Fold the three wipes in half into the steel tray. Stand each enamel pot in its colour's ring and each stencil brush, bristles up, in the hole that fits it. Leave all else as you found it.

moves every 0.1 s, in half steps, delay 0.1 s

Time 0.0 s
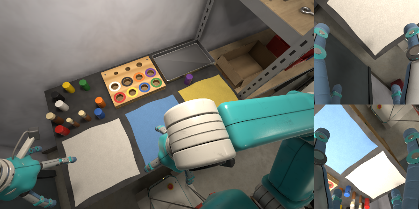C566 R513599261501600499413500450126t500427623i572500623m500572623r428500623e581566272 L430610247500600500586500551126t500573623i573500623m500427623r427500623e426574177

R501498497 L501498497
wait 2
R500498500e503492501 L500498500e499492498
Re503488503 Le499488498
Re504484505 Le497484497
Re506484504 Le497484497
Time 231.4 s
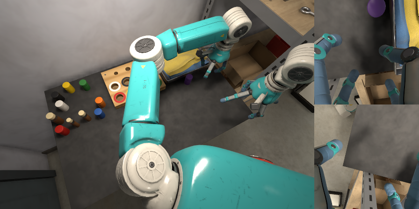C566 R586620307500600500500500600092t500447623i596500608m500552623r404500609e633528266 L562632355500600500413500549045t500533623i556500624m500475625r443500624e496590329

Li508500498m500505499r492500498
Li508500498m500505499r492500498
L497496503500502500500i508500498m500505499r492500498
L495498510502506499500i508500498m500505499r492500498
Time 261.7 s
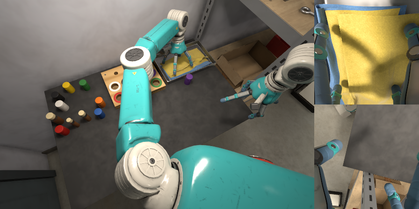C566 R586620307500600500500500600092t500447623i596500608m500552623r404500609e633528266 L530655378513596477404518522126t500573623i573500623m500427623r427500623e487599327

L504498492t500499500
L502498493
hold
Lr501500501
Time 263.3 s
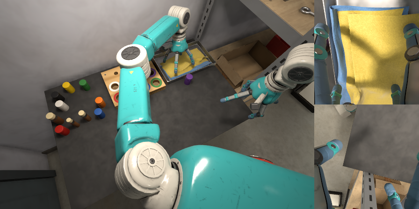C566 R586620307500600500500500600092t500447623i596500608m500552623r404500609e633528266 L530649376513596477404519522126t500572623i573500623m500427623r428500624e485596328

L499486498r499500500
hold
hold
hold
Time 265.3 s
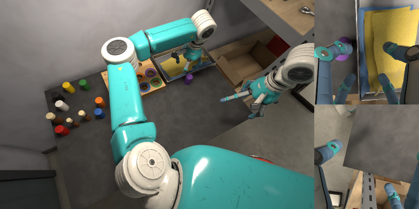C566 R586620307500600500500500600092t500447623i596500608m500552623r404500609e633528266 L539639361497600505405496531055t500538623i531500622m500469622r469500622e476590327

L519502461494502496500t500490498i490500497m500509497r510500497
L513502472495500498500t500498500i502500500m500497500r498500500
L507498485m500497501
Li507500502m500493502r493500502
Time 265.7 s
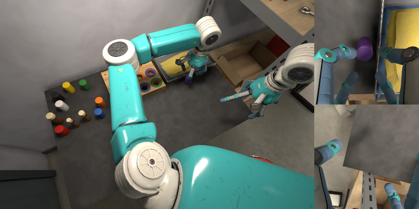C566 R586620307500600500500500600092t500447623i596500608m500552623r404500609e633528266 L543640354500600500405500532050t500533623i530500622m500469622r469500622e476592326

hold
hold
L500502500
L500508500
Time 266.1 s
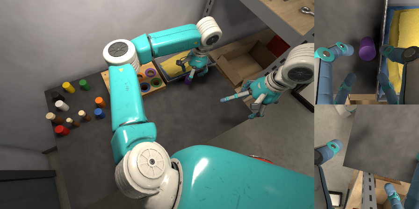C566 R586620307500600500500500600092t500447623i596500608m500552623r404500609e633528266 L543640354500600500405500532055t500534623i534500623m500466623r466500623e476592326

L501516502499502498500
L501522502
L499526503
L498528501
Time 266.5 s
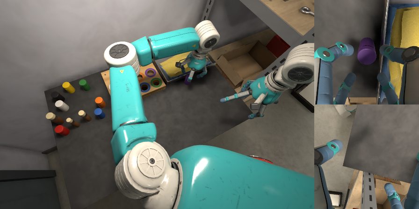C566 R586620307500600500500500600092t500447623i596500608m500552623r404500609e633528266 L543645354501600500405501533055t500534623i534500623m500466623r466500623e477594326

L499526498
L499522498
L499518498
L501512497
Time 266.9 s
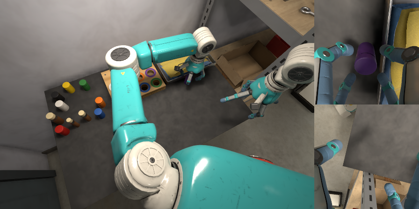C566 R586620307500600500500500600092t500447623i596500608m500552623r404500609e633528266 L543651354500600500405500533055t500534623i534500623m500466623r466500623e477597326

hold
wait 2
Lt500496500i495500500m500505500r505500500
hold
Lt500496500i495500500r505500500
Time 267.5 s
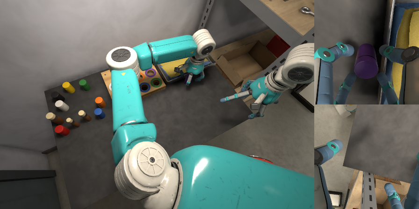C566 R586620307500600500500500600092t500447623i596500608m500552623r404500609e633528266 L543652354501600500405501533049t500532623i531500623m500469623r469500623e477598326

Lt500496500i494500500m500505500r505500500
Lt500496500i495500500m500505500r505500500
Lt500496500i495500500r505500500
Lt500496500i494500500m500505500r505500500
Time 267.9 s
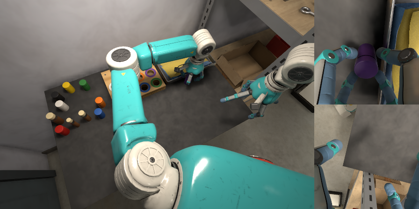C566 R586620307500600500500500600092t500447623i596500608m500552623r404500609e633528266 L543652354501600500405501533040t500527623i525500623m500474623r474500623e477598326

Lt500496500i494500500m500505500r505500500
Lt500496500i494500500m500505500r505500500
Lt500496500i494500500m500505500r505500500
Lt500496500i499500499m500505500r501500499
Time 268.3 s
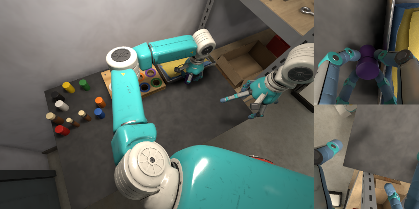C566 R586620307500600500500500600092t500447623i596500608m500552623r404500609e633528266 L543651354501600500405501533030t500523623i521500624m500479623r478500624e477598326

Lt500501500m500505500
Lt500498499i494500498m500502499r505500498
Lt500494498i489500497m500507497r510500497
Lt500490496i485500494m500511494r515500494
Lt500490496i484500493m500513494r515500494
Lm500512494r515500494
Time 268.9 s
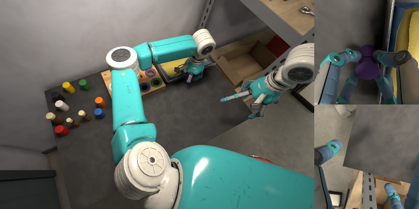C566 R586620307500600500500500600092t500447623i596500608m500552623r404500609e633528266 L543651354501600500405501533027t500522623i519500624m500482623r479500623e477598326

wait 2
L499488498
L499478498
L500466500
L500460500
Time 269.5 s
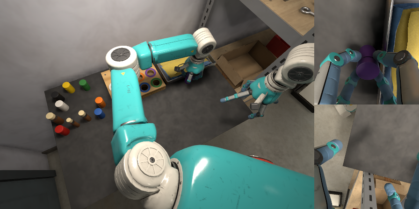C566 R586620307500600500500500600092t500447623i596500608m500552623r404500609e633528266 L543649354501600500405501533027t500522623i519500624m500482623r479500623e477596326

L497458499
L495458498501498502500
L479462501
L463468505500500500500
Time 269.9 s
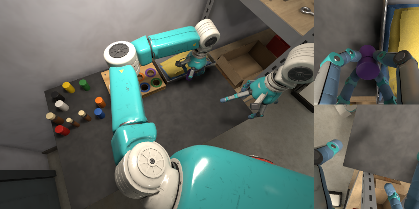C566 R586620307500600500500500600092t500447623i596500608m500552623r404500609e633528266 L542640354500600500405500532027t500522623i519500624m500482623r479500623e475591326

L455480506
L453490505
L451494506
L451496506
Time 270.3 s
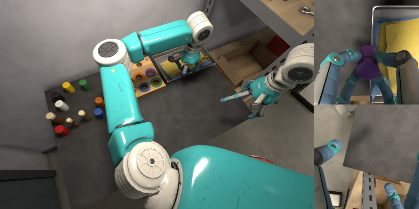C566 R586620307500600500500500600092t500447623i596500608m500552623r404500609e633528266 L532637356500600500405500532027t500522623i519500624m500482623r479500623e467590324

L451498506t500490496i485501493m500511495r514501494
L449498506i485501493r514501494
L449498506i485501493r514501494
L451496506i485502493r514502494
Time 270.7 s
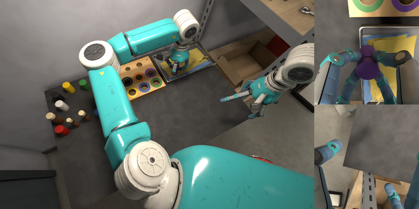C566 R586620307500600500500500600092t500447623i596500608m500552623r404500609e633528266 L521637358500600500405500532027t500522623i519500624m500482623r479500623e459589320

L451496506i485502493r514502494
L451498506i485502493r514502494
L451498506i485502493r514502494
L451498506i485502493r514502494
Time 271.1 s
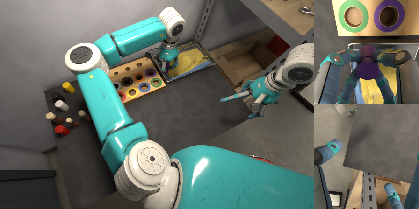C566 R586620307500600500500500600092t500447623i596500608m500552623r404500609e633528266 L510637359500600500405500532027t500522623i519500623m500482623r479500623e452587316

L453496507i485502493r514502494
L455498506i485502493r514502494
L462504506i485502493r514502494
L469508503i485502493r514502494
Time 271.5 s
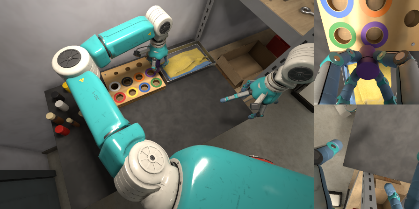C566 R586620307500600500500500600092t500447623i596500608m500552623r404500609e633528266 L500637361500600500405500532027t500522623i519500623m500482623r479500623e447586312

L477510502i485502494r514502494
L485510501i485502494r514502494
Li485502493r514502494
Li485502493r514502494
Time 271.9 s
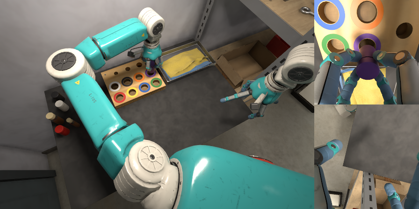C566 R586620307500600500500500600092t500447623i596500608m500552623r404500609e633528266 L496640362500600500405500532027t500522623i519500624m500482623r479500623e445587311

L499496498i485502493r514502494
Li485502493r514502494
L499498498i485502493r514502494
L497500497i485502493r514502494
L496504495i485502493r514502494
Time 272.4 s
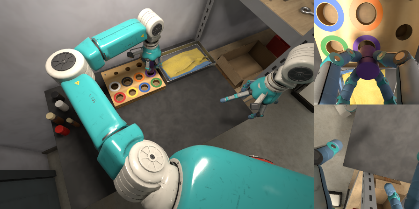C566 R586620307500600500500500600092t500447623i596500608m500552623r404500609e633528266 L496640361500600500405500532027t500522623i519500624m500482623r479500623e445587311

L496506495t500490495i485503493r514503494
L499506496i485503493r514503494
L499504498i485503493r514503494
L499502498t500490496i485503493r514503494
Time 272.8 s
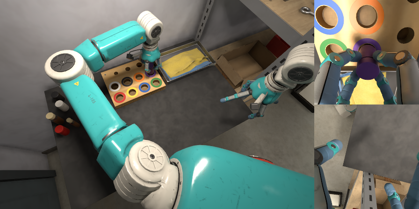C566 R586620307500600500500500600092t500447623i596500608m500552623r404500609e633528266 L495642361500600500405500532026t500522623i519500624m500482623r479500623e444587310

L499502498i485503493r514503494
L499502498i485503493r514503494
L499502498i485503493r514503494
L499502498i485503493r514503494
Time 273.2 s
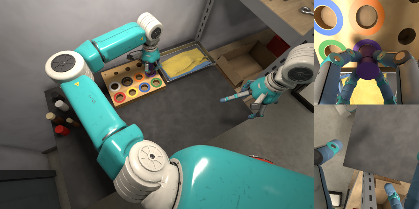C566 R586620307500600500500500600092t500447623i596500608m500552623r404500609e633528266 L495643361500600500405500532027t500522623i519500624m500482623r479500623e444588310

L499504498i485503493r514503494
L499506498i485503493r514503494
L499506498i485503493r514503494
L499506498i485503493r514503494
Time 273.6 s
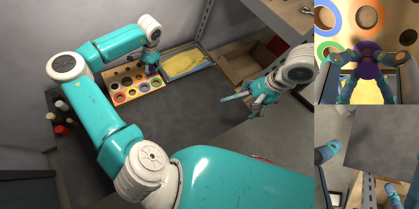C566 R586620307500600500500500600092t500447623i596500608m500552623r404500609e633528266 L495645361500600500405500532027t500522623i519500624m500482623r479500623e444588310

L499506498t500489495i485503493r514503494
L499506498i485503493r514503494
L499506498i485503493r514503494
L500504500i485503493r514503494
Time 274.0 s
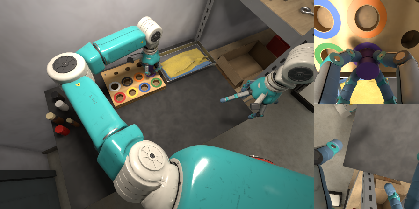C566 R586620307500600500500500600092t500447623i596500608m500552623r404500609e633528266 L495647361500600500405500532026t500522623i519500624m500481623r479500623e444589310

L500502500i485503493r514503494
L499502498t500490495i485503493r514503494
Li485503493r514503494
L501500497i485503493r514503494
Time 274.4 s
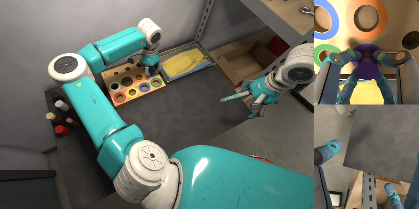C566 R586620307500600500500500600092t500447623i596500608m500552623r404500609e633528266 L495648361500600500405500532026t500522622i519500624m500481623r479500623e444590310

L501500497t500490496i485503493r514503494
L499500498i485503493m500510495r514503494
Li485503493r514503494
Li485503493r514503494
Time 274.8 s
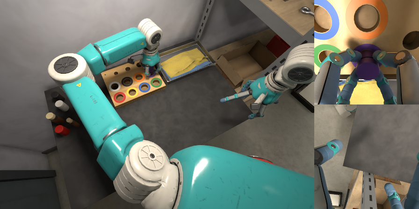C566 R586620307500600500500500600092t500447623i596500608m500552623r404500609e633528266 L495648361500600500405500532029t500523623i520500624m500480623r478500624e444590310

L499498498i485503493r514503494
Li485503494r514503495
Li485503493r514503494
Li485503493r514503494
Li485503493r514503494
Li485503493r514503494
Lt500494498i491502497m500506498r509502497
Lt500499500i498500500m500501500r502500500
Lt500501500i501500500m500499500r499500500
Lt500502500i502500500m500498500r498500500
Lt500503499i503500499m500496499r497500499
Lt500506500i509500500m500492500r493500500
Lt500507500i510500499m500490500r491500499
Lr493500500
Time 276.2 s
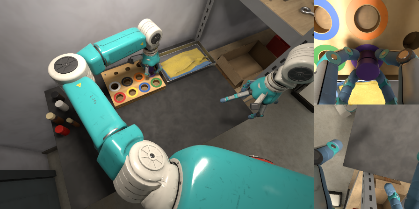C566 R586620307500600500500500600092t500447623i596500608m500552623r404500609e633528266 L495649361500600500405500532044t500530623i528500623m500472623r471500623e444590310

hold
hold
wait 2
L499490498
L499484498
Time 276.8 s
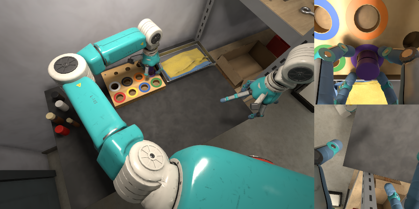C566 R586620307500600500500500600092t500447623i596500608m500552623r404500609e633528266 L495648361500600500405500532048t500531623i531500623m500469623r469500623e444590310

L499476498
L500470500
L500462500
L499460498
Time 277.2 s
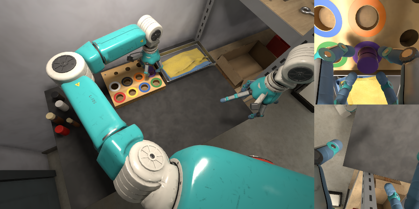C566 R586620307500600500500500600092t500447623i596500608m500552623r404500609e633528266 L495643361500600500405500532048t500531623i531500623m500469623r469500623e444587310

L499464498
L499466498
L499474498
L499482498
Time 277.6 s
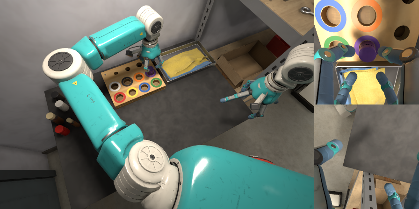C566 R586620307500600500500500600092t500447623i596500608m500552623r404500609e633528266 L495636361500600500405500532048t500531623i531500623m500469623r469500623e444585310

L499488498502500499500
hold
hold
hold
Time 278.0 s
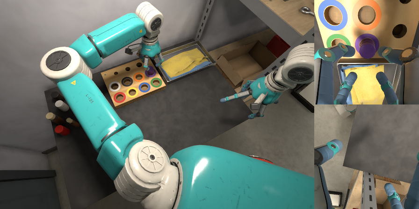C566 R586620307500600500500500600092t500447623i596500608m500552623r404500609e633528266 L495634361500600500405500532048t500531623i531500623m500469623r469500623e444584310

hold
B500500501
B500500510
B500500526
L497498497 B500500543
R497496497 B500502555
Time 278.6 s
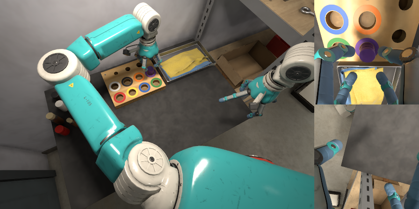C566 R581620308500600500493500600092t500447623i596500608m500552623r404500609e630528271 L486634356500600500403500525048t500531623i531500623m500469623r469500623e438584302

L497498499 B500504560
B500505561
R498498501 B501507553
B501509540
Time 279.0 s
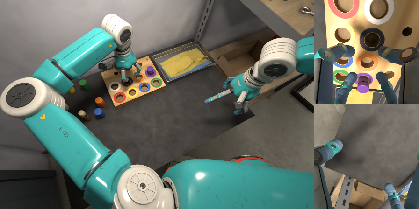C566 R568620310500600500477500597092t500447623i596500608m500552623r404500609e621528283 L467635342500600501400500510048t500531623i531500623m500469623r469500623e427584279

L501498502 B500511521
R502498499 L503498503
R505496496
L501496497
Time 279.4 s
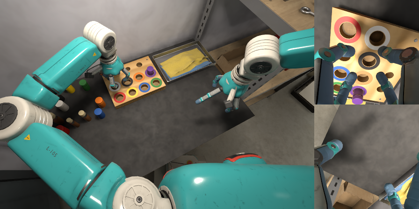C566 R563620312500600500472500596092t500447623i596500608m500552623r404500609e619528286 L461635338500600501400500504048t500531623i531500623m500469623r469500623e426584275

hold
hold
hold
hold
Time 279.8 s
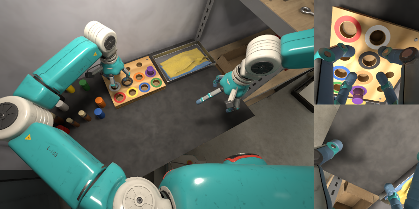C566 R563620312500600500472500596092t500447623i596500608m500552623r404500609e619528286 L461635338500600500400500504048t500531623i531500623m500469623r469500623e426584275

L495498491500504500500 B500500500
L490498480500506500500
L483498472500510500500
L479498461500514500500
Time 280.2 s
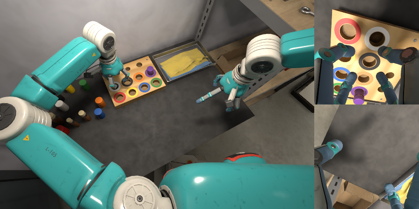C566 R563620313500600500472500596092t500447623i596500608m500552623r404500609e619528286 L459635337500600500400500507048t500531623i531500623m500469623r469500623e424583272

L474496452500518500500
L471500451500520500500
L472500453500520500500
L473500450500520500500
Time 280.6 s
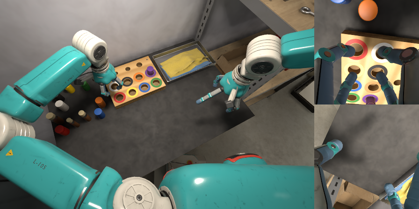C566 R563620312500600500472500596092t500447623i596500608m500552623r404500609e619528286 L453635325500600500403500523048t500531623i531500623m500469623r469500623e419579261

L473500450500520500500
L472502455500520500500
L473502457500520500500
L475504456500520500500
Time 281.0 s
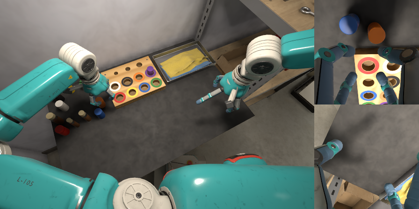C566 R563620312500600500472500596092t500447623i596500608m500552623r404500609e619528286 L447636316500600500407500536048t500531623i531500623m500469623r469500623e416572250

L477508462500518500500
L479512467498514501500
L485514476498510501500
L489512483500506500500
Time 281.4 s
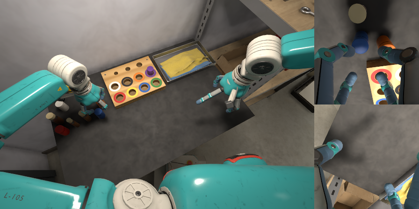C566 R563620312500600500472500596092t500447623i596500608m500552623r404500609e619528286 L443638308500600500412500547048t500531623i531500623m500469623r469500623e416567243

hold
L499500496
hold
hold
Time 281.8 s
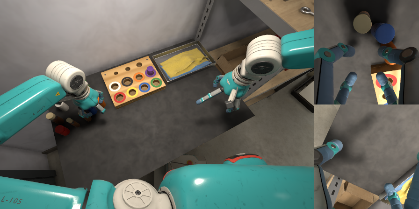C566 R563620312500600500472500596092t500447623i596500608m500552623r404500609e619528286 L442640307500600500413500549048t500531623i531500623m500469623r469500623e416567242

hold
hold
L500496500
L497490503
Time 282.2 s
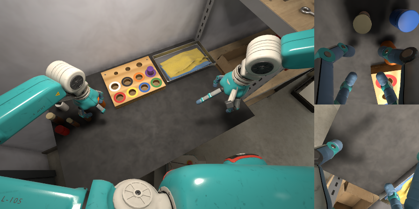C566 R563620312500600500472500596092t500447623i596500608m500552623r404500609e619528286 L442640307500600500413500549048t500531623i531500623m500469623r469500623e416567242

L492484507
L486482514
L482484520
L473490525500498500500
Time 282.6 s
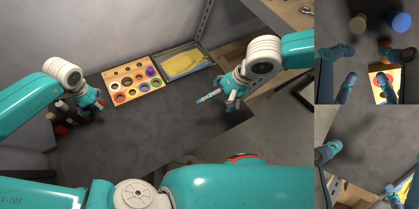C566 R563620312500600500472500596092t500447623i596500608m500552623r404500609e619528286 L439637309500600500413500549048t500531623i531500623m500469623r469500623e416567243

L464496529
L457498529500496500500
L457500527
L463508520
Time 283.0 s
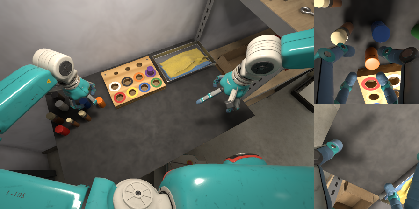C566 R563620312500600500472500596092t500447623i596500608m500552623r404500609e619528286 L431636316500600500412500547048t500531623i531500623m500469623r469500623e416571247

L470514511501498502500
L479514506
L486510503500498500500
L492506501
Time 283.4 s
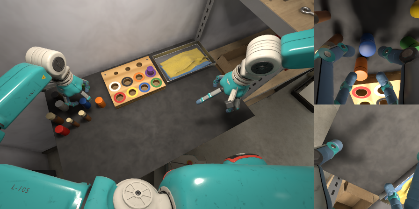C566 R563620312500600500472500596092t500447623i596500608m500552623r404500609e619528286 L425639318500600500411500546048t500531623i531500623m500469623r469500623e416573248

hold
hold
hold
L499500498
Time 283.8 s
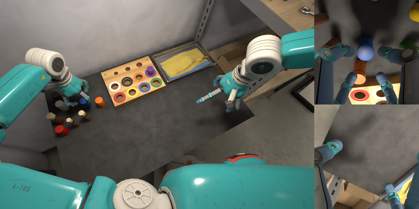C566 R563620312500600500472500596092t500447623i596500608m500552623r404500609e619528286 L424640319500600499411500545048t500531623i531500623m500469623r469500623e416573248

L499506498502502499500
L499514496
L500518496501504502500
L501524497
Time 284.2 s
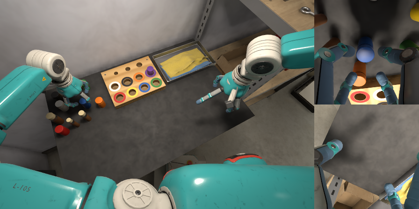C566 R563620312500600500472500596092t500447623i596500608m500552623r404500609e619528286 L424643318500600500412500547048t500531623i531500623m500469623r469500623e415574248

L499526498
L499524498502500499500
L500522500
L501516497
